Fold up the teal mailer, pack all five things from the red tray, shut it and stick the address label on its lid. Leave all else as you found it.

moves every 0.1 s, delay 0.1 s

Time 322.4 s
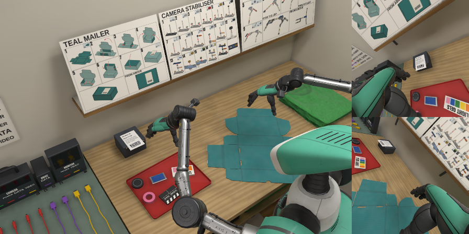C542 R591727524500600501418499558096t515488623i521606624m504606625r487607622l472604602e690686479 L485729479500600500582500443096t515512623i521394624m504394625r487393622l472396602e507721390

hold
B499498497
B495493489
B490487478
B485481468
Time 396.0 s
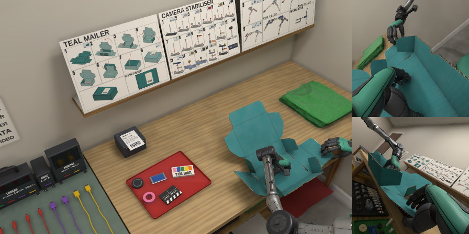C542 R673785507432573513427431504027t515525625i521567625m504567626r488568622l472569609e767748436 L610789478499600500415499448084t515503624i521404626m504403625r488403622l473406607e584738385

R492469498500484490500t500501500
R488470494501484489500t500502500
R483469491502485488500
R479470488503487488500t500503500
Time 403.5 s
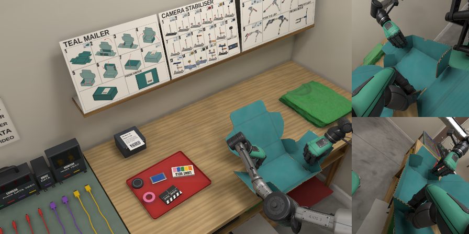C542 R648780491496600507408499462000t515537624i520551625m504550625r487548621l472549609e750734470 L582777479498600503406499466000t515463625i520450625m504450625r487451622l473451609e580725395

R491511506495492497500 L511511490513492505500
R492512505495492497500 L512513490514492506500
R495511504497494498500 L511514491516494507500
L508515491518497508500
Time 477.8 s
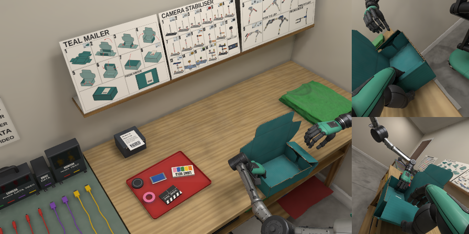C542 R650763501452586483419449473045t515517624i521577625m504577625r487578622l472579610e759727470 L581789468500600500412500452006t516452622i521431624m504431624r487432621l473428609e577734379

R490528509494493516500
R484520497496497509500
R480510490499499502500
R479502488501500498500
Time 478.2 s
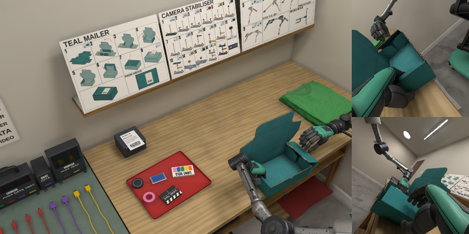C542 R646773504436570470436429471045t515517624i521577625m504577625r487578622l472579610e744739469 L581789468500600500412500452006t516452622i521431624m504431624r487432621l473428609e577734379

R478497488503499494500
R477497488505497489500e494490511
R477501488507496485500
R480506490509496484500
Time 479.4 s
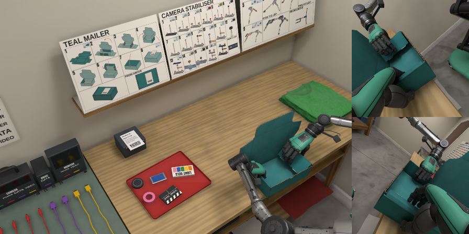C542 R631781496489599494413488452046t515517624i521577625m504577626r487578622l472579610e730728479 L581789468500600500412500452006t516452622i521431624m504431624r487432621l473428609e577734379

R500501501501500499500t499500500
hold
Rt500499500
Rt500499500i500499500
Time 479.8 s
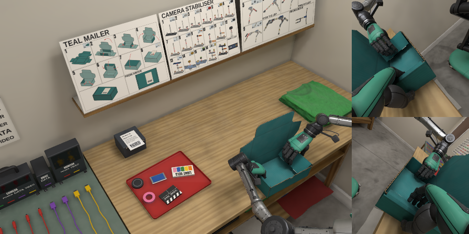C542 R631782497494600497413493452045t515518624i521577625m504577626r487578622l472579610e730727480 L581789468500600500412500452006t516452622i521431624m504431624r487432621l473428609e577734379

R500500500m500500499
hold
R500501500
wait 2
R500500500500500499500t500501500r500499500l500501500
R500500500502500496500t500505500m500496501r500495500l500496500
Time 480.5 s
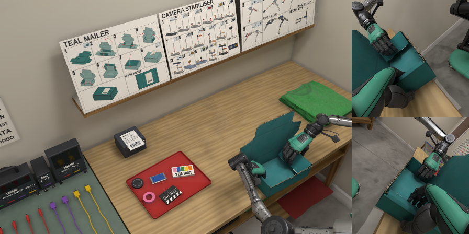C542 R632782496494600497413493452045t515517624i521577625m504577625r487578622l472579610e730727480 L581789468500600500412500452006t516452622i521431624m504431624r487432621l473428609e577734379

R501499499503501494500e497492504
R502501500502501495500t500505500m500501500r500495500
R503503502501500498500t500504500r500495500l500496500
R503505502t500504500m500501499r500499500l500496500
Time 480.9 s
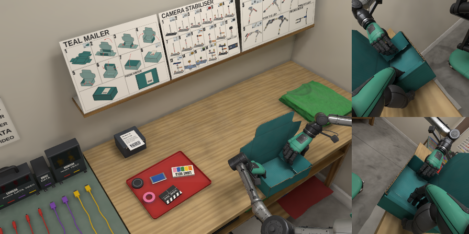C542 R632782496500600500412500453040t515522624i521577625m504577626r487573622l472576610e729725481 L581789468500600500412500452006t516452622i521431624m504431624r487432621l473428609e577734379

R503505502t500504500l500496500
R503504502t500504500l500495500
R503503502t500504500l500495500
R502503502t500504500l500495500
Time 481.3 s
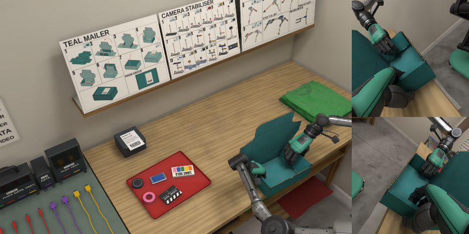C542 R634783497500600500412500452036t515526624i521576625m504577625r487573622l472570610e730726481 L581789468500600500412500452006t516452622i521431624m504431624r487432621l473428609e577734379

R502504501t500504500l500494500
R502503501t500504500l500499500
R502502502t500503500
R501502502t500503500
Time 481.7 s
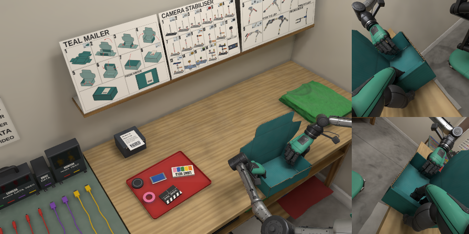C542 R635785497500600500412500452031t515531624i521576625m504577625r487572622l472567610e730726480 L581789468500600500412500452006t516452622i521431624m504431624r487432621l473428609e577734379

R501503501t500503500
Rt500503500
Rt500503500
Rt499503500
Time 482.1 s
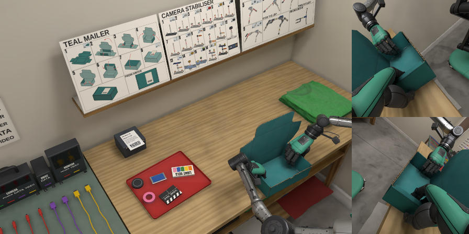C542 R635785498500600500412500452028t516535624i521576625m504577625r487572622l472568610e730726480 L581789468500600500412500452006t516452622i521431624m504431624r487432621l473428609e577734379

Rt499503500
Rt500503500
Rt500504500
R500500501t501508497i500494499m500498500r500498500l500506500
R502501502t502520491i499488498m500494499r500497499
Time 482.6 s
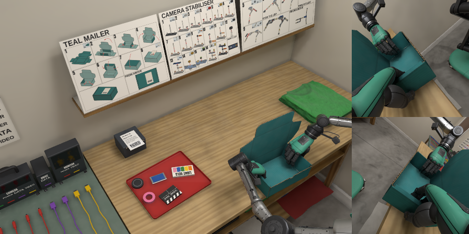C542 R635785498500600500412500452024t515538625i521576625m504577625r487572622l472568610e730726480 L581789468500600500412500452006t516452622i521431624m504431624r487432621l473428609e577734379

R502502502t504529484i499483496m500491498r501495499
R502501501t503525487r501495499l500501499
R501500500t503520490i500488497m500495499l500499500
R500501500t503517492i500488497r500496499
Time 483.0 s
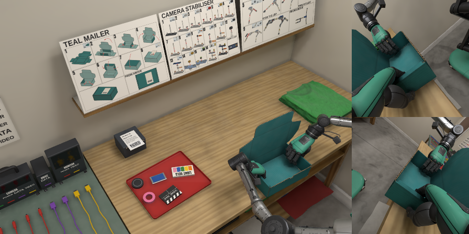C542 R637786499500600500412500452005t515549620i520568624m504570623r488569621l472573609e731726480 L581789468500600500412500452006t516453622i521432624m504431624r487432621l473428609e577734379

R501501501i500487497l500498500
Rm500496499
Rt503517491i500486496
Rm500495499l500498500
Ri499485496
R500501501t502512494i499489497m500497499
R500502501t501509496i499491498m500498499r500497499l500499500
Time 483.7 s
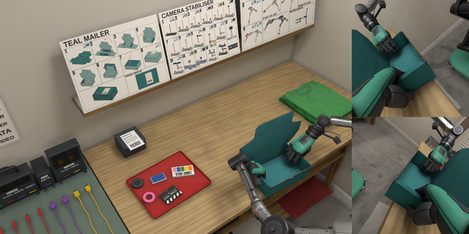C542 R637786499500600500412500452004t516549620i521568624m504569624r488569621l473570609e732726480 L581789468500600500412500452006t516453622i521432624m504431624r487432621l473428609e577734379

R500503500t501506498
R500505500t501505498i500492498m500499499
R501507501t500504499i500493499m500499500r500498500
R501508501i500494499r500499500
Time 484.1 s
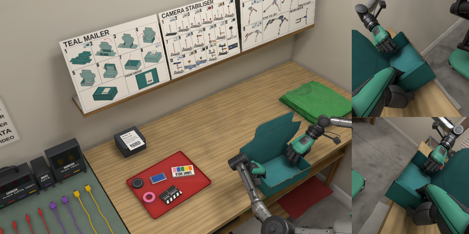C542 R637787499500600500412500452005t515548621i521568624m504569623r488568621l473569609e732727480 L581789467500600500412500452006t516453622i521432624m504431624r487432621l473428609e577734379

R501508501t500503499i500495499
Ri500494499l500499500
hold
Ri500495499 Lt499493497i500503500r501503499
hold
Lt500496498i500502500r500502500
Rt501503499 L501503500t500499500i500500499r499500500
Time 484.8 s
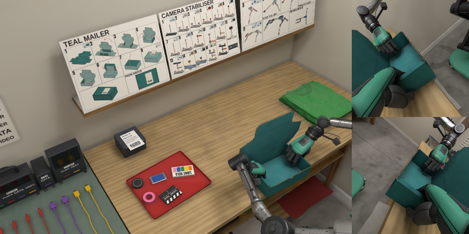C542 R637788499500600500412500452006t515548622i521568625m504569624r487569621l473569609e731727480 L581789467500600500412500452006t515453622i521432624m504431624r488432621l473428609e577734379

L502503501t500501500i500499500m500499500r499499500l500499500
L503502501t500502500i500498500m500498500r500498500l500498500
L503502502t500502500i500497501m500497501r500497500l500497500
L503501502t500502500i500495501m500496501r500497500l500496500
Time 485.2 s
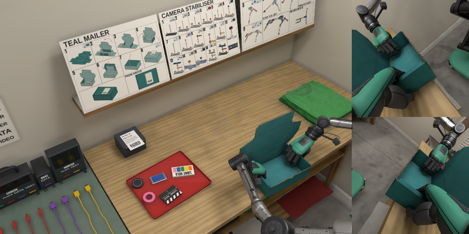C542 R637788499500600500412500452006t515547622i521568625m504569624r487568621l473568609e731727480 L582789468500600500413500452009t515455622i521432624m504430624r487431621l473426609e577734379

L503501502t500515501i500487501m500489501r500492500l500493500
L503501502t500528501i500480501m500486501r500490500l500490500
Rt500504499 L503491502t500527501i500479500m500483500r500493500l500494500
L502471501t500516501i500482500m500486500r500498500
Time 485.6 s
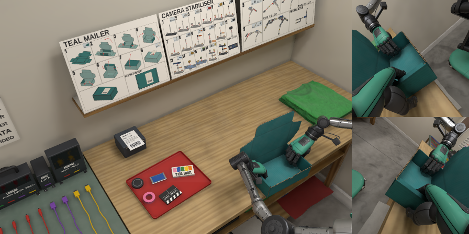C542 R637788499500600500412500452006t515547622i521567625m504569624r487568621l473568609e731727480 L583789468500600500413500452040t515474624i521418625m504420625r487422622l473417610e578734379

L502454501500499500500t500505501i500497500m500497500r500502500l500502500
Rt500505498i500495499m500498499l500499500 L505449501501497499500i500507501m500505501l499503500
L512456502502492499500i500511500m500509500l499503500
L525469503504485498500i500509500m500508500l500502500e493500483
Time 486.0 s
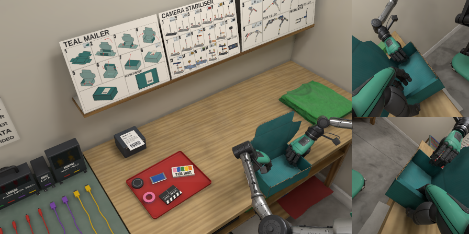C542 R637788499500600500412500452006t515547622i521567624m504568624r487568621l473568609e731727480 L584770469500600501414501448055t515484625i521413625m504415625r487422622l473419609e574731378

L534483504506479497500i500506500m500506500l500501500
Rr500498500 L539493504507476496500i500505500m500504500
L540497505508476496500i500504500
L540499505508476496500
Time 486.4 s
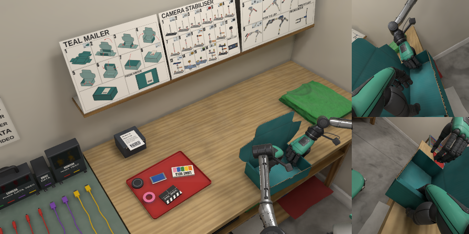C542 R637788499500600500412500452006t515547622i521567624m504568623r487568621l473568609e731727480 L599764471502599510435509425047t515483625i521421625m504422625r487422622l472420609e573733369

L540499505508476496500
L540499505508476496500
L541500504508476496500
Rr500498499 L541500505508475496500
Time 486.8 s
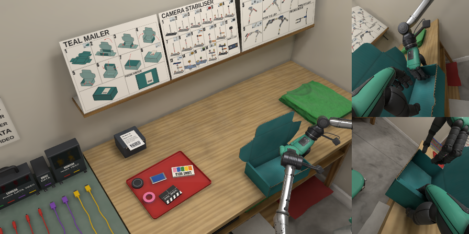C542 R637788499500600500412500452006t515547622i521567624m504568623r487568621l473568609e731727480 L616763473501597523466522409046t515483625i521423625m504423625r487422622l472420609e578740364

L540499505508475496500
L540500506507475497500
L536506505506477497500
Rr500499500 L530519504506481498500
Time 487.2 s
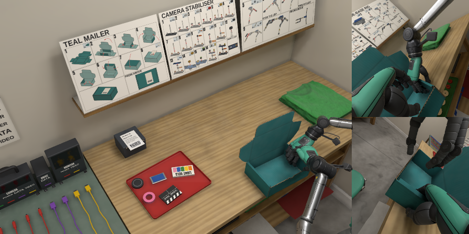C542 R637788499500600500412500452006t515547622i521567624m504568623r487568621l473568609e731727480 L633763476497594533502533406046t515483625i521423625m504423625r487422622l472420609e594754366

L521524503504487499500
L510515501
L502505500500498500500
Rr500498499
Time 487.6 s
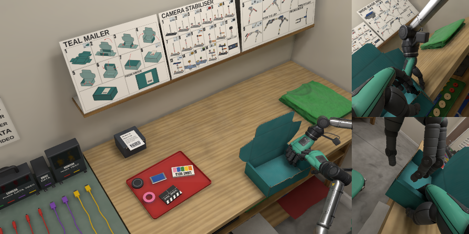C542 R637788499500600500412500452006t515547622i521567624m504568623r487568621l473568609e731727480 L640769477493593537517538409046t515483625i521423625m504423625r487423622l472420609e607760366

hold
L500503501
L501507500500501500500
Rr500499500 L501509499
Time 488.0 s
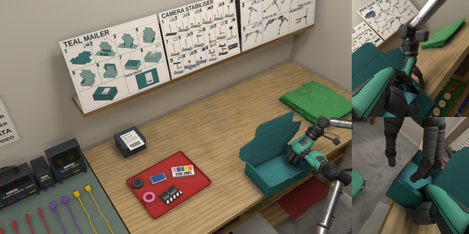C542 R637788499500600500412500452006t515547622i521567624m504568623r487568621l473568609e731727480 L640770477493593537518538409046t515483625i521423625m504423625r487423622l472420609e607761366

L500508500
L500508500
L500508500
L500507500
